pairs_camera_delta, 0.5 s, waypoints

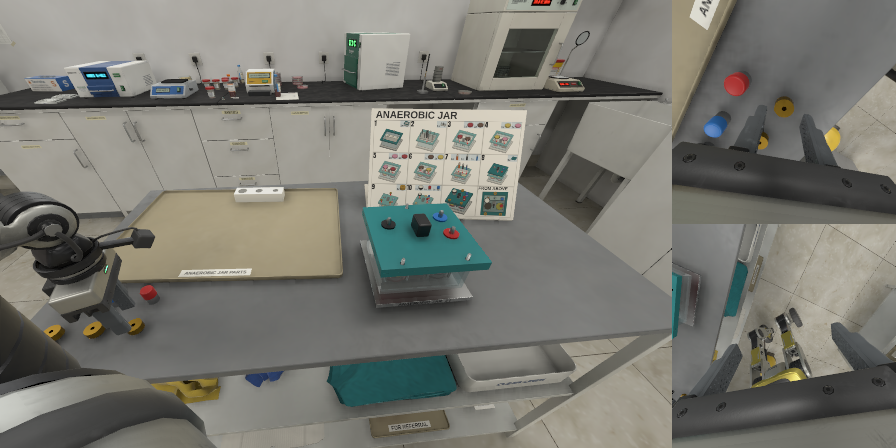R 361 47 88, 0 78 62, 68 46 -57, 110. L -372 159 444, 0 79 62, 43 56 -71, 42. Base. Camera 450, 0 -78 -62

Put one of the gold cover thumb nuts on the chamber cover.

R: position x=+0 y=+0 z=+0 | L: position x=+1 y=+26 z=+21 rotation rx=+0.4 ry=-0.4 rz=-0.3 | base forward=+0 left=+0 turn_left=+0.0
